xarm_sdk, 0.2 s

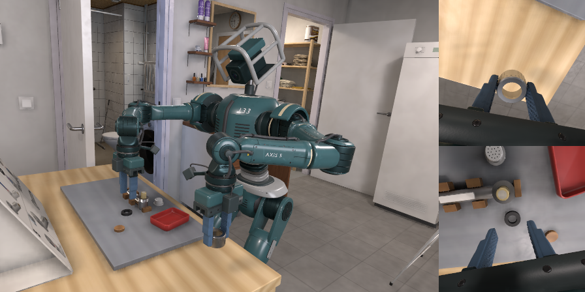R 536 -35 87, 1 1 -100, 0 100 1, 48. L 519 341 106, -1 0 -100, -100 0 1, 43. Base. Camera 963 755 467, -70 -67 -24, -70 71 7
right.set_servo_cartesian([536.4, -34.9, 87.3, 179.5, 0.3, 179.7])
right.set_gripper_position(369)
left.set_servo_cartesian([519.1, 340.6, 105.9, 179.6, 0.0, -89.9])
left.set_gripper_position(336)
base.move(0.0, 0.0, 0.0)

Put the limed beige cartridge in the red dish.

right.set_servo_cartesian([498.7, -35.1, 97.3, 179.5, -0.3, 180.3])
right.set_gripper_position(292)
left.set_servo_cartesian([518.9, 340.6, 106.5, 179.6, 0.0, -90.0])
left.set_gripper_position(259)
base.move(0.0, -0.1, 0.0)
